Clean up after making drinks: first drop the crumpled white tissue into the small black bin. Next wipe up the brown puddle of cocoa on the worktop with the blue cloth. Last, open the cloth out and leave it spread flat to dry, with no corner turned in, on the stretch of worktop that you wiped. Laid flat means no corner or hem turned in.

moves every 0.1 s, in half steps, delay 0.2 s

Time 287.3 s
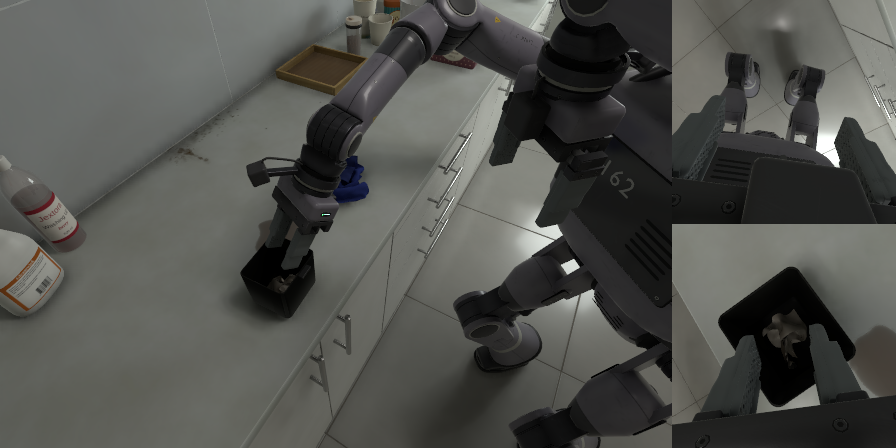C548 R470621346456585470443500582042e539563417 L549579335500600500477500597094e586539276

hold
hold
hold
hold
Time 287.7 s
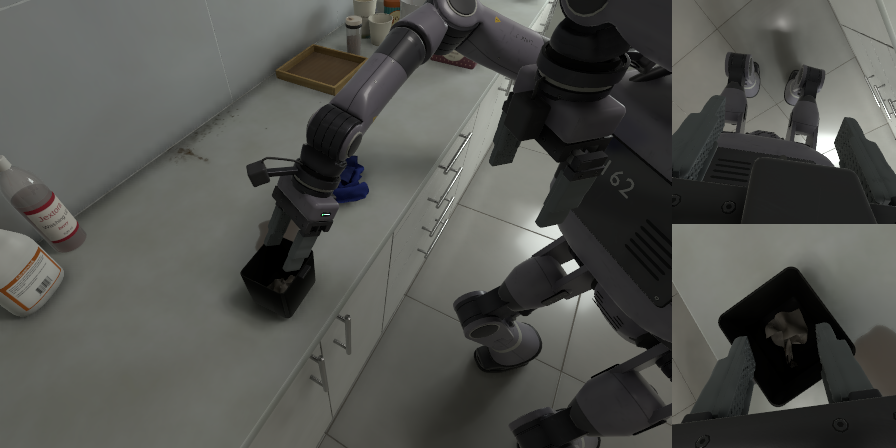C548 R470621346456585470443500582052e539563417 L549579335500600500477500597094e586539276

hold
R502490508502500498500
R506480517503502495507
R511470532506504491500
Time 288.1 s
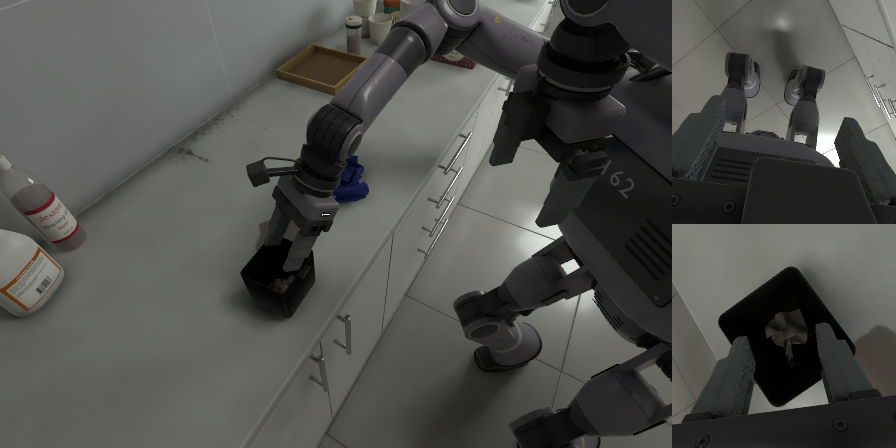C548 R470621346457585470443500582052e539563417 L549579335500600500477500597094e586539276

R516466548509506486516
R518468568510508481500
R520474584512510479508
R522488595512510477500
